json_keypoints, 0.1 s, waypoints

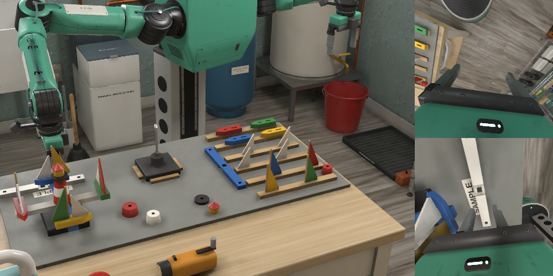R 310 -760 908, -1 0 -100, -96 28 1, 42. L 471 261 1095, 0 1 -100, 0 100 1, 110. Base. Camera 1748 -1349 1833, -68 55 -48, 62 78 1
{"right": {"points": [311.4, -759.2, 1028.2, 339.7, -768.5, 907.9, 280.5, -751.1, 908.5]}, "left": {"points": [471.1, 259.8, 1214.8, 470.8, 325.6, 1095.3, 470.8, 195.6, 1094.4]}, "base": [0.0, 0.0, 0.000]}

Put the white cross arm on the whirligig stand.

{"right": {"points": [315.2, -757.4, 988.2, 343.7, -766.7, 868.0, 284.6, -749.1, 868.4]}, "left": {"points": [470.9, 260.9, 1214.4, 470.9, 326.0, 1094.5, 470.9, 196.0, 1094.3]}, "base": [-0.1, -0.1, -0.001]}
